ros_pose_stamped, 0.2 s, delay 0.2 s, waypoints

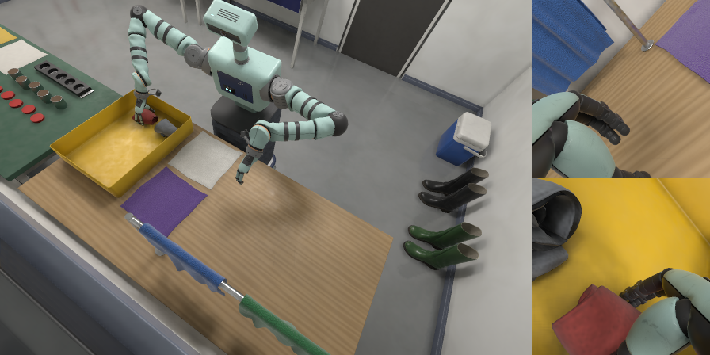R 376 -388 833, -20 2 -98, 98 -3 -20, 81, tips 13 -7 104, 18 85 106, 3 87 105. L 493 268 973, 0 0 -100, -100 0 0, 40, tips 13 -13 104, 18 -66 105, 3 -66 105. Base. Camera 954 526 1832, -50 -17 -85, -47 88 10
right_pose: {position: {x: 0.3760, y: -0.3883, z: 0.8335}, orientation: {x: -0.715, y: -0.691, z: 0.068, w: 0.077}}
right_gripper: {position: 0.0806}
right_thumb: {thumb_x: 0.0126, thumb_y: -0.0073, thumb_z: 0.1042}
right_index: {index_x: 0.0179, index_y: 0.0854, index_z: 0.1055}
right_middle: {middle_x: 0.0030, middle_y: 0.0866, middle_z: 0.1055}
left_pose: {position: {x: 0.4932, y: 0.2685, z: 0.9728}, orientation: {x: -0.709, y: 0.706, z: -0.003, w: 0.001}}
left_gripper: {position: 0.0402}
left_thumb: {thumb_x: 0.0125, thumb_y: -0.0134, thumb_z: 0.1041}
left_index: {index_x: 0.0179, index_y: -0.0661, index_z: 0.1051}
left_middle: {middle_x: 0.0032, middle_y: -0.0662, middle_z: 0.1049}
base: {forward: 0.0000, left: 0.0000, turn_left: 0.000}

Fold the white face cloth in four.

right_pose: {position: {x: 0.3760, y: -0.3888, z: 0.8370}, orientation: {x: -0.716, y: -0.690, z: 0.074, w: 0.075}}
right_gripper: {position: 0.0801}
right_thumb: {thumb_x: 0.0127, thumb_y: -0.0074, thumb_z: 0.1047}
right_index: {index_x: 0.0179, index_y: 0.0863, index_z: 0.1056}
right_middle: {middle_x: 0.0030, middle_y: 0.0869, middle_z: 0.1055}
left_pose: {position: {x: 0.4928, y: 0.2682, z: 0.9724}, orientation: {x: -0.706, y: 0.709, z: -0.002, w: 0.001}}
left_gripper: {position: 0.0404}
left_thumb: {thumb_x: 0.0129, thumb_y: -0.0126, thumb_z: 0.1039}
left_index: {index_x: 0.0179, index_y: -0.0660, index_z: 0.1051}
left_middle: {middle_x: 0.0032, middle_y: -0.0661, middle_z: 0.1048}
base: {forward: 0.0000, left: -0.0005, turn_left: 0.000}
